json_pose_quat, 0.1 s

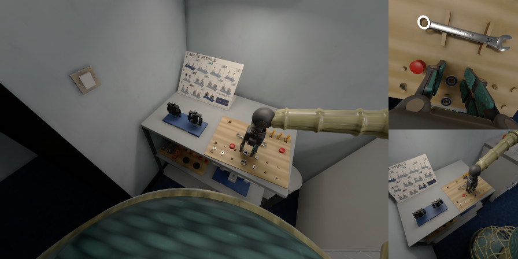R 591 -152 39, 0 -1 -100, -27 -96 1, 43. Camera 125 19 685, 62 16 -76, 25 -97 0
{"arm": {"position": [0.591, -0.152, 0.039], "rotation": [0.004, 0.991, -0.135, -0.002], "gripper": 0.043}}

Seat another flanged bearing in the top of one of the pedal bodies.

{"arm": {"position": [0.592, -0.152, 0.035], "rotation": [0.004, 0.991, -0.135, -0.001]}}
